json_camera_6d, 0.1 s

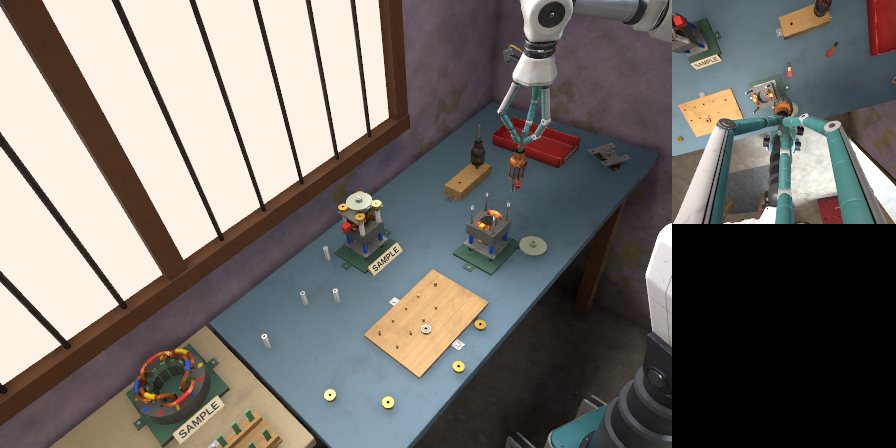R 428 -196 1109, 11 73 68, 99 -5 -11, 1, tips 0 -10 199, 3 2 198, -4 4 199. Base. Camera 1004, -15 -72 -68
{"arm": {"position": [0.428, -0.196, 1.109], "rotation": [0.046, -0.687, 0.725, 0.993, -0.049, -0.109], "gripper": 0.001, "thumb": [0.000, -0.010, 0.199], "index": [0.003, 0.002, 0.198], "middle": [-0.004, 0.004, 0.199]}, "base": [0.000, 0.000, 0.000]}

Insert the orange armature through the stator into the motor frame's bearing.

{"arm": {"position": [0.379, -0.186, 1.086], "rotation": [0.045, -0.692, 0.720, 0.990, -0.066, -0.126], "gripper": 0.018, "thumb": [0.000, 0.006, 0.193], "index": [-0.020, -0.006, 0.188], "middle": [0.017, -0.012, 0.187]}, "base": [0.000, 0.000, 0.000]}
